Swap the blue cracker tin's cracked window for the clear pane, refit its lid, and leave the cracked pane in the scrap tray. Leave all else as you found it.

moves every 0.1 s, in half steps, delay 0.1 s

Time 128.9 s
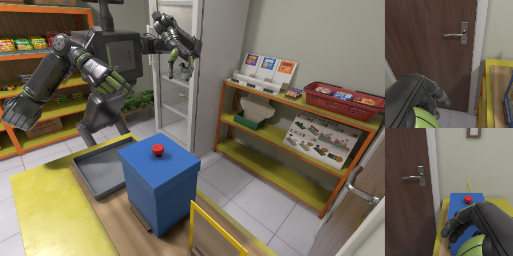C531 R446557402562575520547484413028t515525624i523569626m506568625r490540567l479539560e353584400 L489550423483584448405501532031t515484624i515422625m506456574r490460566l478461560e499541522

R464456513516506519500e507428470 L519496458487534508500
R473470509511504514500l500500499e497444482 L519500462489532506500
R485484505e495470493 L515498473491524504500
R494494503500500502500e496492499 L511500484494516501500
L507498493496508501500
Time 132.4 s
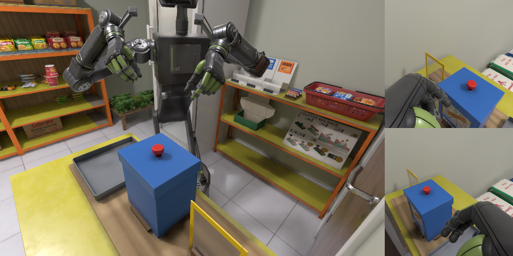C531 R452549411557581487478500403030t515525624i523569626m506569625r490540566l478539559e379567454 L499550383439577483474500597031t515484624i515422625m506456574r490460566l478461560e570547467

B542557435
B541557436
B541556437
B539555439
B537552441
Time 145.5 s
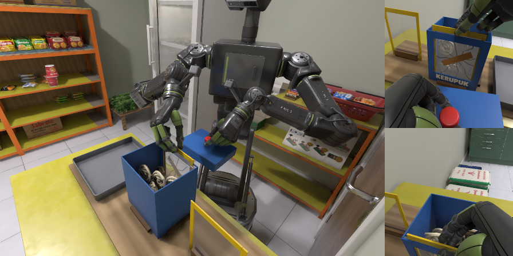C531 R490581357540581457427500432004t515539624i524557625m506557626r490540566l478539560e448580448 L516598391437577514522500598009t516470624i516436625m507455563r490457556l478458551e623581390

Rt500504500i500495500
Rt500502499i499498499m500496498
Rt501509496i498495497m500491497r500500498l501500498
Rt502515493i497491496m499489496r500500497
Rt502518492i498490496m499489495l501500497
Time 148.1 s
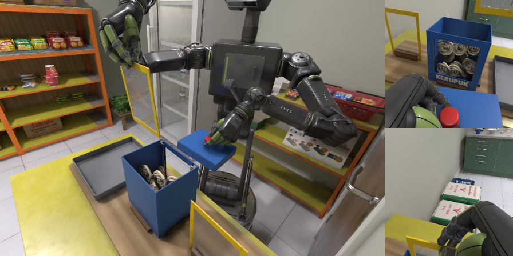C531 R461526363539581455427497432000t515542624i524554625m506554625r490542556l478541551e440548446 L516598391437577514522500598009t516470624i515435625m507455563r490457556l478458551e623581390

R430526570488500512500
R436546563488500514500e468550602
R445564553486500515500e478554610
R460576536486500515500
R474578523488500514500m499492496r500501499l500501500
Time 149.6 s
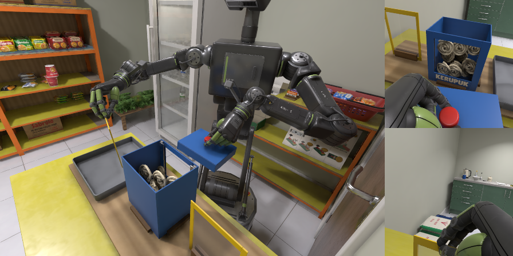C531 R432574385513572432435455439000t516544623i524552625m505553625r490543556l478542551e432572506 L516598391437577514522500598009t516470624i515435625m507455563r490457556l478458551e624581390

hold
R502498502498500502500t500515494
R512516508493500507500
R522540518488500512500
R527554523485500515500e562602529 L502498502
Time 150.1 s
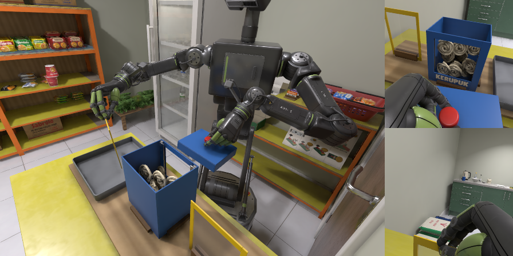C531 R433576386512571431436452440000t516544623i524552625m505553625r490543556l478542551e434575507 L516598391437577514522500598009t515469624i515435625m507455563r490457556l478458551e623581390

R527554525483500517500e584614525
R527572523487500517500e612626520
R526584520491502516500t501513494m500489495e629620514
R525590514494502513500t500509495e621590514
R514598508503502504500t499501499i495487495m501490495r500499502l500500501e587552518
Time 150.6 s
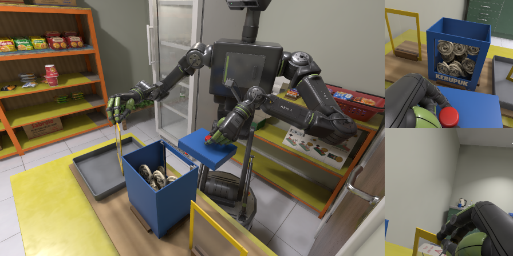C531 R440584393499557418447430452000t518552620i528561627m505557627r490544555l478542551e458604514 L517598392437577514522501598009t515469624i515435625m507455563r490457556l478458551e623581390

R481502487503500493500t497492503i496490497m501494497r500497506l501498505e481488497
Rt497487504i496492498m500496498
Rt497488504i497493498m500496498
Rt498492502i498495498r500500503l500500502
Rt499498501i497494498m500497499r500500504l500499503
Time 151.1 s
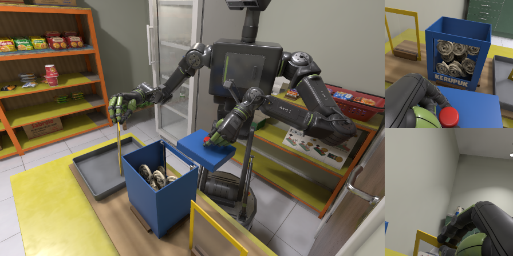C531 R439583393496555417450427454001t515541624i525558627m506556626r490542560l479541555e460606514 L515598390438577514522500598009t515469624i515435625m507455563r490457556l478458551e623581390

R504512497503500493500t500494500i498500498m500504498r499499504l500499503
R497506493504502491500i498501498m500504498r499499505l500499504e503508485
R492504489507506484500i498501498m500504498r499499506l500499504e509518470
R492504489510510478500m500502499r500499506l501499504e516526456 L498500498
R496506491515512473500t500499500r500499505l501499503e515524448
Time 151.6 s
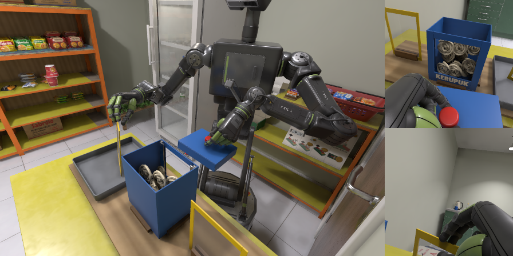C531 R439583393497558419445431453013t515533624i523561625m506562625r489541565l478539560e461607511 L516598391437577514522500598009t515469624i515435625m507455563r490457556l478458551e623581390

R500508492519514470500m500499499
R503510493518516468500m500498499l501500501
R501514494518516468500m500497499r501499501
R499516494521516470500m500497500l501500500e476488458
R497520494523516469500i500497500m500496500r501500499
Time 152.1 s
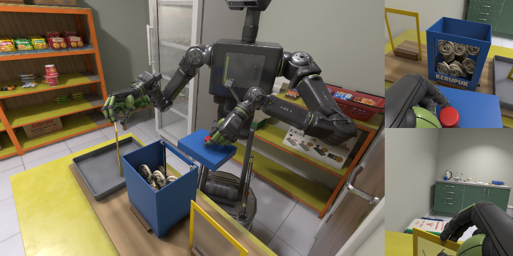C531 R438582392502569428424454454016t515533624i523563625m506564625r490540570l479538562e461610497 L516598391437577514522500598009t515469624i515435625m507455563r490457556l478458551e623581390

R499524496523514469500i499496500m500495500r500501497l500500499
R504528497521514472500i499496500r500501497l500500498
R504530497518510478500t500505500m500499499r499500497l499501498
R501524496512504486500i500503501
Rt500505500r500500502
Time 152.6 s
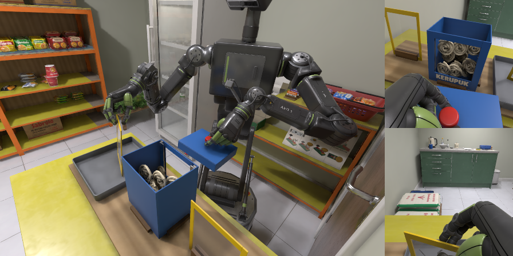C531 R439583392510578438411479460012t515533624i523559625m506561625r490540564l479539560e455606486 L516598391437577514522500598009t515469624i515435625m507455563r490457556l478458551e623581390

Rt500505500
Rt500505500
Rt500505500
Rt501504498i500496499m500498499r500500502l501500500
Rt501510495i500493498m499495498r500501500l501500498
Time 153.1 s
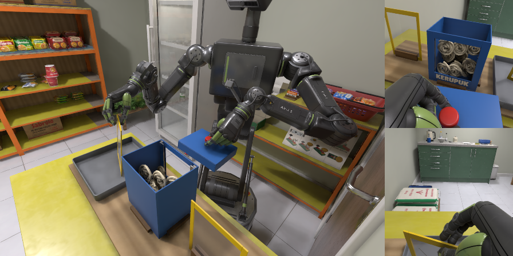C531 R439583392510579440410481460008t515541625i523563626m507563625r490540563l478539559e454605485 L516598391437577514522500598009t515469624i515435625m507455563r490457556l478458551e623581390

Rt502517493i499489497m499491497r500501498
R500518498t502516493i499490497m499492497r499501498l501501498
Rr499501498l501501498
Rt500514494m500496499r499501498l501501498
Rr500501498l500500498
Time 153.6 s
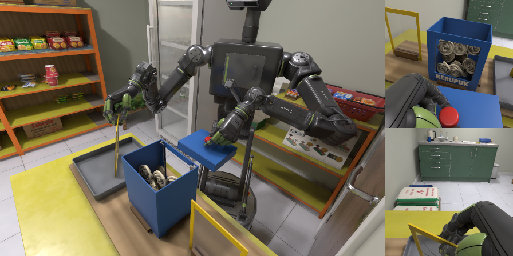C531 R439584392511579440410482460000t517545623i524560625m506557623r490542559l479540556e455606485 L516598391437577514522500598009t515469624i515435625m507455563r490457556l478458551e623581390

Rr500501498l500500498
hold
R498504500500498500500l500501498
R495496497500496502500
R493490493499490504500
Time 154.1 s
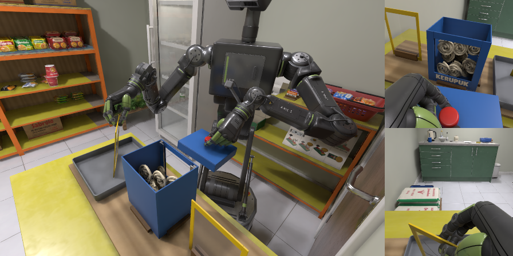C531 R439585392512578439410482460000t517545623i524560625m506557623r490543556l478540553e455606485 L516598391437577514522500598009t515469624i515435625m507455563r490457556l478458551e623581390

R490486488495484507500t499512495i498493498m500497499l500501499
R487488486494478511500t499509496i498494498m500498499e490492510
R485494483494474513500e490492514
R482500481492472514500
R480502479493472516500t500510496i499493498m500496498
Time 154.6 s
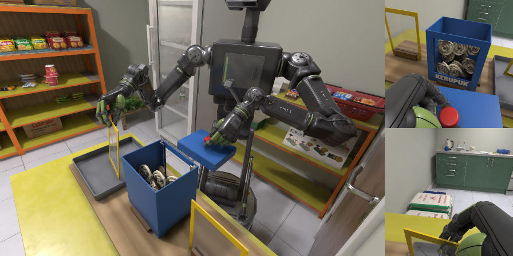C531 R435583388516578439420474446000t515545623i523559625m506559624r490543556l478542551e452604488 L516598391437577514522500598009t515469624i515435625m507455563r490457556l478458551e623581390

R480504481492476514500t501512495i499492497m500495498
R485502485494478511500t501514494i499491497m500494497
R490500488496482509500t501512495i499492497m500495498
R495498493495488507500t500509497i499494498m500497499
R497498496497494505500
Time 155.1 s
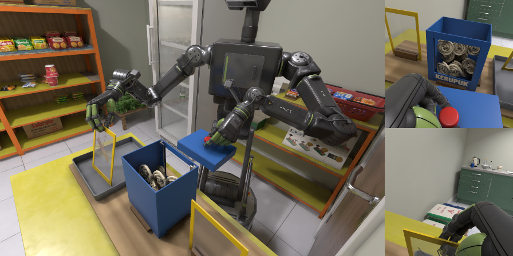C531 R430585383521577439437463432000t515545623i524558625m506558624r490543556l478542551e448600491 L516598391437577514522500598009t515469624i515435625m507455563r490457556l478458551e623581390

R500496500
Rt501510496m499495498
hold
hold
hold
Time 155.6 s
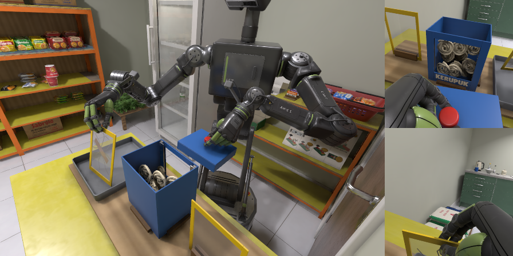C531 R429585382521576439440461431000t515545623i524558625m506559624r490543556l478542551e447599492 L516598391437577514522500598009t515469624i515435625m507455563r490457556l478458551e623581390

hold
R504498501
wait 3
R513498514489510506500
R523502526480520512500e561556523
R531510533478514514500t501511496i499493498m500494497
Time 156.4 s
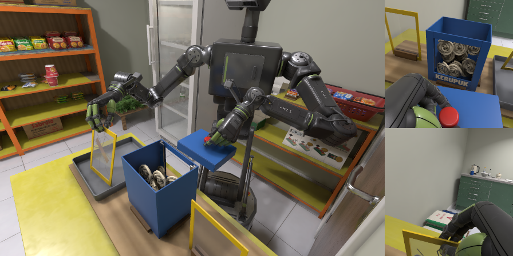C531 R430585384516573434438455436000t515545623i524559625m506558624r490543556l478542551e450601493 L516598391437577514522500598009t515469624i515435625m507455563r490457556l478458551e623581390

R533518533479504518500
R528526527479500520500t501510497
R522530522481500520500t501510496m500495497
R520534519485500517500
R517534515490500512500
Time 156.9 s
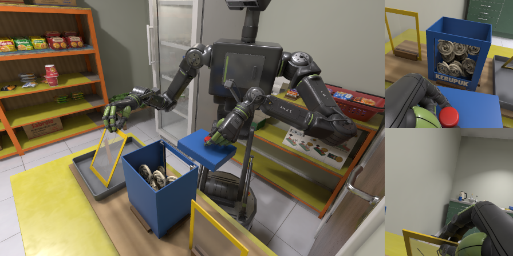C531 R437592391501561421445434449000t516545623i524559625m506558624r490543556l478542551e467613505 L516598391437577514522500598009t515469624i515435625m507455563r490457556l478458551e623581390

R514530512493500507500
R512522510t501508497i499495498m500496498
R512514510498500502500t500503499i500499499m500499499
R514512510t500499500i500502500m500501500
R514510512502500498500t500497500i500503500m500503500
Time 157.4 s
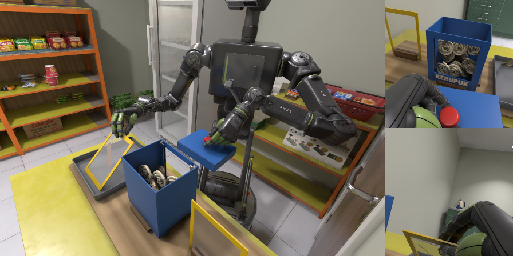C531 R440599393498557418448429452000t515544624i524559625m506559624r490543556l478542551e474615512 L516598391437577514522500598009t515469624i515435625m507455563r490457556l478458551e623581390

R515512514t500499500i500501500m500501500
R514514512503500495500t500498500i500503500m500502500
R512516510507500493500t500492500i500506500m500506500r500500501l500500501
R509518506509500492500t500486500i500504500m500505501r500498503l501498503
R507522505508500490500t500486500m500502501r500497504l500499502
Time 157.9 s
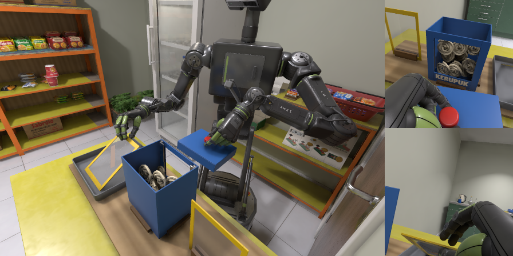C531 R443603396500561420445434449013t515537624i524564625m506565624r490543557l478542552e478615515 L516598391437577514522500598009t515469624i515435625m507455563r490457556l478458551e623581390

R505526505510500488500t500487500i500502501m500501501r500497504l501498505
R505526505512500488500t500490499i500503500m500502500r500499506l500500503
R505528503512500488500t500493499l500500503
R505530503512500488500t501497500l500500502
R505530503514500487500t501500500r500500502
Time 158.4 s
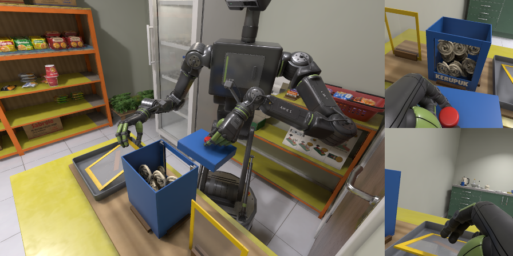C531 R444612397508568427438446443034t515519623i524568625m507568625r490540564l478540557e478615515 L516598391437577514522500598009t515469624i515435625m507455563r490457556l478458551e623581390

R505530503514500487500t501502500l501500501
R505526503514500485500t501504500l501500501
R505524505514500485500t500505501
R508514509512500488500t500505501l500499501
R512504512507500493500t500504500
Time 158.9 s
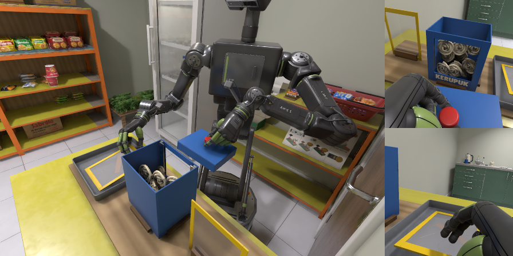C531 R445620398517575436432463437032t515522624i524568625m507568625r490540566l479540559e476615514 L516598391437577514522500598009t515469624i515435625m507455563r490457556l478458551e623581390

R515494514504500497500t501506499i499498500m500497500
R515490514t501513497i499494499m499493498r500500498l501500498
R512492508t502517496i499492498m499490497r500500497
Rt502513497i500495499m499491497r500500497l501501497
R502500502t502510498m499491498r500500497
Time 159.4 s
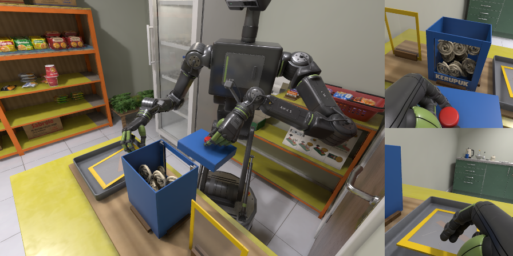C531 R448619401519576438431465437023t513527624i523561624m507569625r490540564l479539558e477614516 L516598391437577514522500598009t515469624i515435625m507455563r490457556l478458551e623581390

Rt502506499i500502501m499493499r500500497l501500498
Rt502504499i500503501m500494499r500500497l500500498
Rt503502500i500503501m500495500r500500497l500500498
Rt502502500i500502501m500496500r500501499
R502500502t502501499i500502500m499497499r500502500l500501500
Rt502501499r499501501l500500501
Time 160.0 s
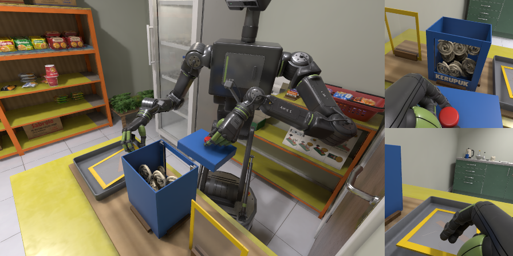C531 R448620401519576438431465437026t513525624i523564625m507568626r491540560l479540554e477614516 L516598391437577514522500598009t515469624i515435625m507455563r490457556l478458551e623581390

R502500502t502501500r499501502l500500502
Rt502500500i501501500m500498500r500500503
Rl500500502
R498500498502500498500i500501500m500499500
R490502492503500495500t501499500i500503500m499501500r500500502l500500502
R483504487505500495500t501496500i500507500m499506500e484500479
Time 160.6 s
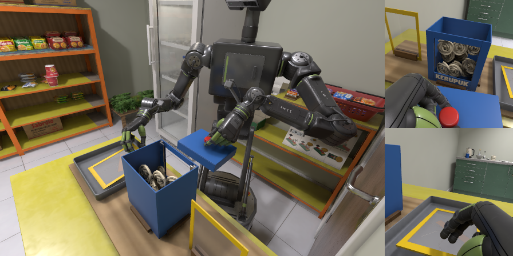C531 R448620401520576438431466436028t514524624i524566625m507567625r490541563l478540557e476614516 L516598391437577514522500598009t515469624i515435625m507455563r490457556l478458551e623581390

R481500483505500495500i500508501m500506500r500500502l500500502
R483500485505500493500t501494500i500508500m500508500r500500502
R490500490507500493500i500505500
R495498495507500495500t500494500i500506500m500506500r500499501l501499501
R500500500507500495500
